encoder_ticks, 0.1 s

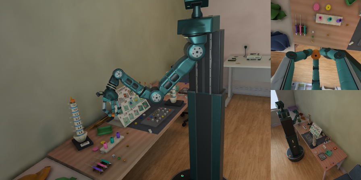R joints 54 39 96 22 -98 159, 419 -386 308, 3 2 -100, -93 36 -2, 23, tips 0 -19 152, 17 10 152, -17 10 152. Torso joints 729. Base. Camera 1211 433 841, -74 -58 -33, -58 80 -12
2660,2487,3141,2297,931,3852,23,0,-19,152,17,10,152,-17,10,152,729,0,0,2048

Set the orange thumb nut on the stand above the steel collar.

2659,2483,3142,2297,934,3851,8,0,-8,147,7,2,146,-6,1,146,753,0,0,2048
